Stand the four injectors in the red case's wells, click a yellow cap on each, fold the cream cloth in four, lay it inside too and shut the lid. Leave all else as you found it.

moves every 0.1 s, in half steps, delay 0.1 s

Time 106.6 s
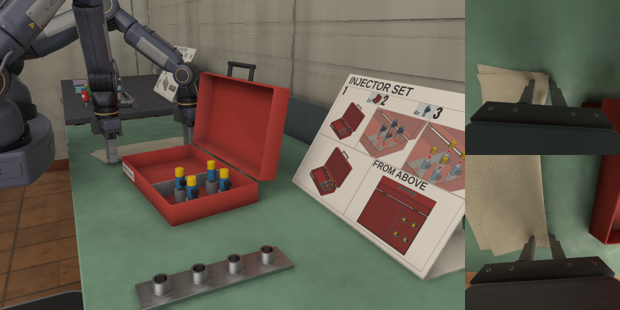C519 R412598513500600500553500415031e417467482 L465598547499600500553501415031e403493560

hold
hold
hold
R502472500e508488473 L494470499
R506448503500496500515e509476451 L488446502500504500515
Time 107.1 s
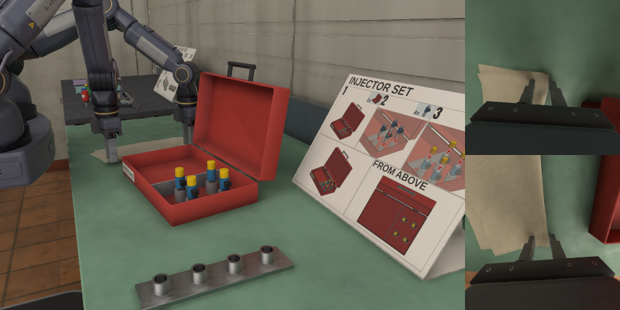C519 R412597513499600499553500415031e417466481 L465597547499600500553501415031e402492561

R515446506500478498500e518482448 L468444509500524498500
R525464512500458500500e527498457 L445462518500546500500
R536476519500442500500e538512465 L429476528500560500500
R541482522500436500500 L423482531500564500500
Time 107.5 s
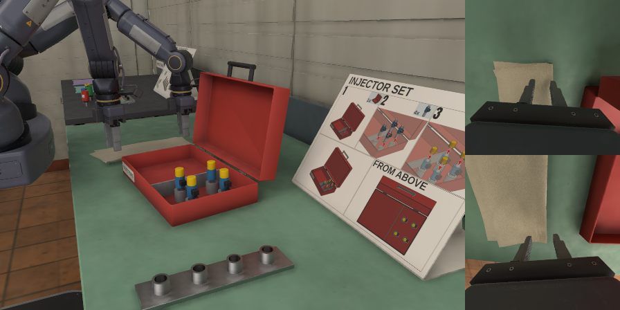C519 R417587516500600500573500432046e421464471 L455587551500600500529500404046e394482567

R543486523502434500500 L419486530500566502500
R545488523500432500500 L417486528500566502500
R545488523500432500500 L419486528500566500500e440476550
R545486525500432500500 L419486530500566500500
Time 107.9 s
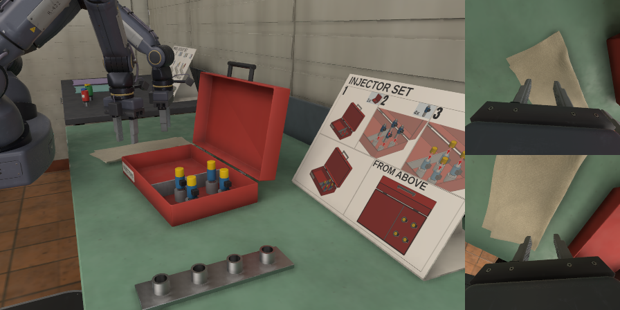C519 R426585521500600500596500473046e429469466 L439585557500600500482500402046e382475576

R545486523502432500500 L419486530500566502500
R545486525502432500500 L419486528500566502500
R539488524500432498500 L424486525500566500500
R528490526500434498500 L435488517500564500500
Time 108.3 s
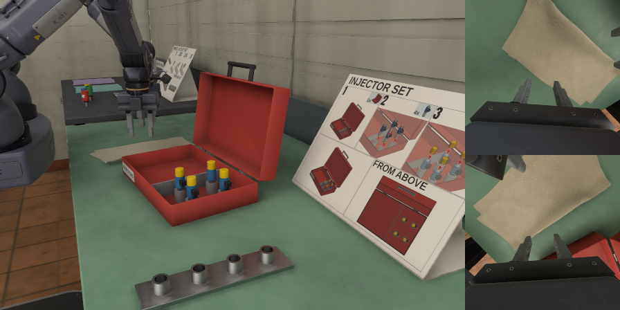C519 R435582525499600500599501515046e435475464 L425582562500600500444500417046e369470584

R511490536500440500500 L462490494500558500500
R496494542500450500500 L492494475500552502500
R490498529502470500500 L505498477500532502500
L504500488
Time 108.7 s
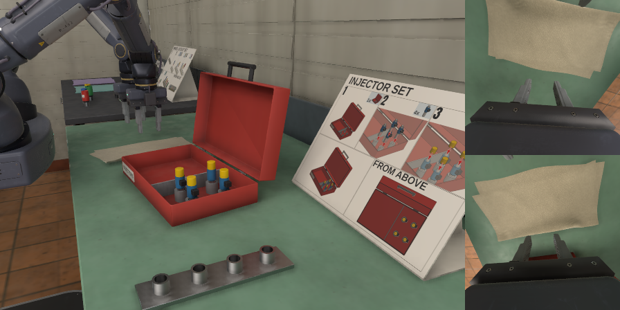C519 R436581533499600500585501553046e437479467 L419581561500600500416500446046e366470585

hold
R498498498
R500502498 L498502498
R500520498500500498500 L498520498
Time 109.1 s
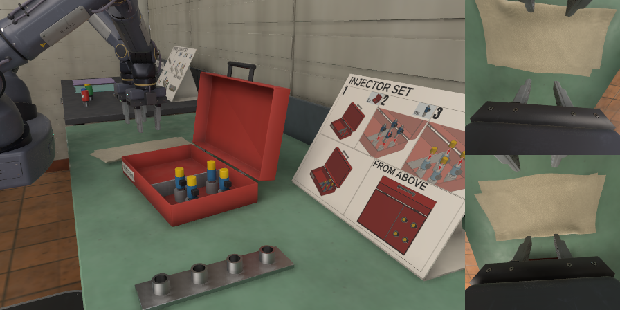C519 R436581533499600500585500553046e437480467 L419581560500600500415499447046e367470585

R501542496 L498542498
R499560496498502498500 L498560500
R501564496e515538520 L498564500500498498500
R499556496 L498558500
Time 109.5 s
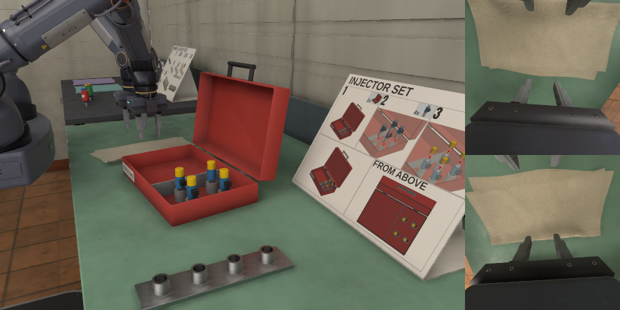C519 R437592533500600500585500553046e439485471 L419592561500600500416500446046e373475586

R501544496 L498546498
R498532498 L498532498
R498520500 L498520498e513518506
R498510498 L500508498
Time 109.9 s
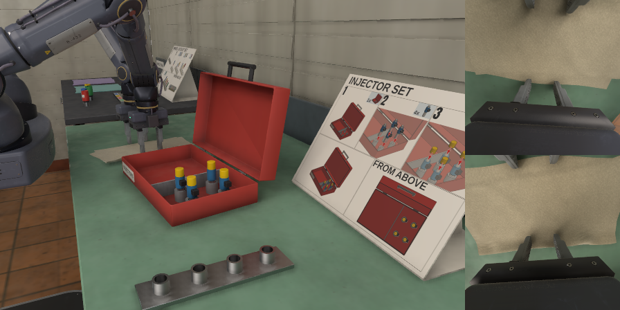C519 R436599533500600500585500553046e440489474 L419599560500600500416500446046e377479586

hold
hold
R500504498
R500504498500500500490 L500504500500500500490
R498504500500500500490 L500504498500500500490
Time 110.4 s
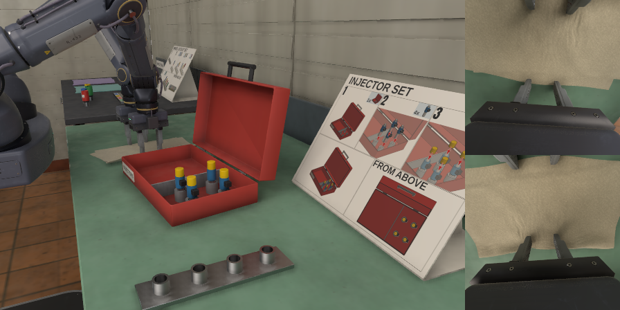C519 R437599533500600500585500553046e440489474 L419599560500600500416500446046e377480587

R498504500500500500490 L501504496500500500490
hold
R498504498500500500490 L498504498500500500490
R498504498500500500490 L498504500500500500490
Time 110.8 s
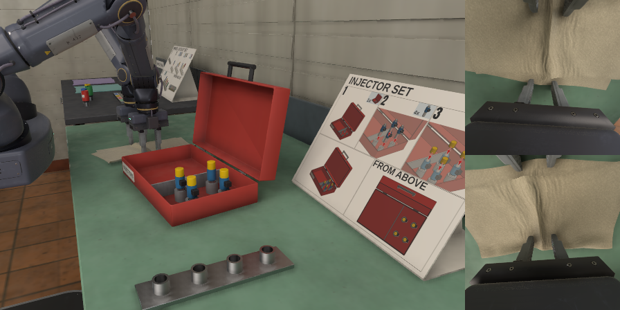C519 R436599533500600500585500553026e440489474 L419599560500600500416500446035e377480587

R498504498500500500490 L498504500500500500490
R498504498500500500490 L498504500500500502490
R498504498500500500491 L496504499500500502490
R498502498500500500492 L496502499502500500491
